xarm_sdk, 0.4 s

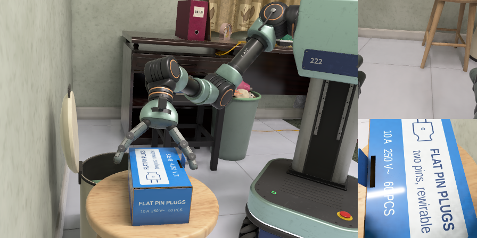R 686 -297 522, 55 34 -76, 60 -80 8, 126, tips 0 -86 139, 12 84 141, -12 85 140. L 405 262 413, 71 -64 -29, -67 -74 -2, 126, tips 0 75 145, 12 -74 147, -12 -74 147. Camera 1233 45 838, -84 -45 -31, -50 86 9
right.set_servo_cartesian([685.7, -297.4, 522.0, 173.8, -40.1, 41.0])
right.set_gripper_position(850)
right.move_thumb(0.0, -86.2, 139.0)
right.move_index(11.5, 84.2, 140.8)
right.move_middle(-11.5, 84.9, 140.0)
left.set_servo_cartesian([405.0, 262.4, 412.9, -177.0, -73.0, -44.9])
left.set_gripper_position(850)
left.move_thumb(0.0, 75.2, 145.4)
left.move_index(11.5, -74.1, 146.5)
left.move_middle(-11.5, -74.1, 146.5)

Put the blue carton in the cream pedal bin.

right.set_servo_cartesian([686.4, -297.1, 519.1, 174.0, -40.0, 40.9])
right.move_thumb(0.0, -76.2, 144.4)
right.move_index(11.5, 75.1, 145.2)
right.move_middle(-11.5, 77.2, 144.0)
left.set_servo_cartesian([404.8, 262.6, 413.0, -176.8, -73.0, -45.1])
